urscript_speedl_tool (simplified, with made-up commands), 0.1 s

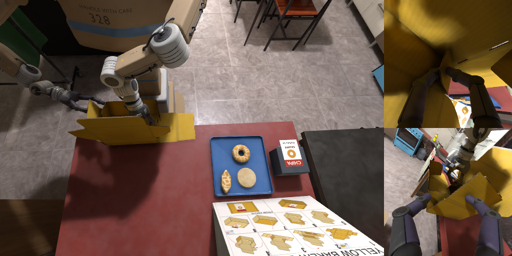R -380 706 378, 96 11 -27, -14 -62 -77, 69, tips 0 -42 146, 0 43 146. L -153 748 271, 23 88 -43, 60 22 77, 0, tips 0 2 142, 0 -10 147. Base. Camera 800, 4 93 37, 100 -5 0

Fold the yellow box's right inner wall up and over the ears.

right: speedl(in_tool([-0.003, 0.000, -0.006, 0.00, 0.00, 0.00]), a=5)
right: rq_move(93)
right: set_thumb([0.000, -0.019, 0.000])
right: set_index([0.000, 0.024, 0.000])
left: speedl(in_tool([0.000, 0.000, 0.000, 0.00, 0.00, 0.00]), a=5)
left: rq_move(255)
left: set_thumb([0.000, 0.000, 0.000])
left: set_index([0.000, 0.000, 0.000])
set_base([0.000, 0.000, 0.00])
